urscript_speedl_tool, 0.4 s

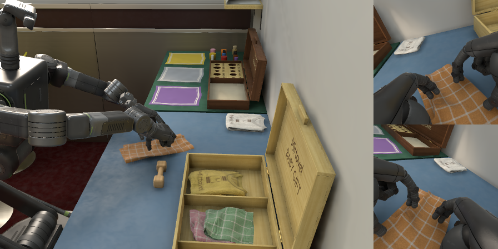R -116 717 1191, -14 93 33, 87 -4 50, 60, tips 15 9 124, 23 84 125, 6 85 125, -10 40 66, -22 39 60. L -150 716 1265, 15 93 -33, -96 5 -29, 61, tips 15 -9 125, 24 -84 125, 6 -84 126, -9 -41 66, -22 -39 59. Base. Camera 1561, -1 47 88, 100 1 0

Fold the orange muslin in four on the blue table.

speedl(in_tool([0.000, 0.000, 0.003, 0.00, 0.00, 0.00]), a=5) # right
rq_move(94) # right
set_thumb([0.000, 0.000, 0.000]) # right
set_index([0.000, 0.000, 0.000]) # right
set_middle([0.000, 0.000, 0.000]) # right
set_ring([0.000, 0.000, 0.000]) # right
set_little([0.000, 0.000, 0.000]) # right
speedl(in_tool([0.000, 0.000, 0.001, 0.00, 0.00, -0.01]), a=5) # left
rq_move(94) # left
set_thumb([0.000, 0.000, 0.000]) # left
set_index([0.000, 0.000, 0.000]) # left
set_middle([0.000, 0.000, 0.000]) # left
set_ring([0.000, 0.000, 0.000]) # left
set_little([0.000, 0.000, 0.000]) # left
set_base([0.000, 0.000, 0.000])
